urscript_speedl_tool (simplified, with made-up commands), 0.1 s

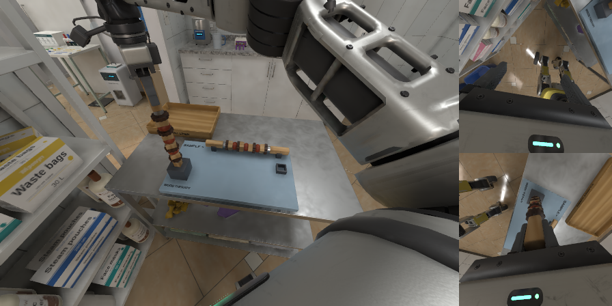R -199 190 379, 0 100 0, -47 0 88, 27. L -358 124 33, 0 100 0, 90 0 44, 110. Head -26 47. Camera 546, 0 73 69, 100 0 0

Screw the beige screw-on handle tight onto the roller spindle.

right: speedl(in_tool([0.000, 0.000, 0.000, 0.01, 0.00, 2.27]), a=5)
right: rq_move(219)
left: speedl(in_tool([0.000, 0.000, 0.000, 0.00, 0.00, 0.00]), a=5)
left: rq_move(0)
set_head([0.00, 0.00])
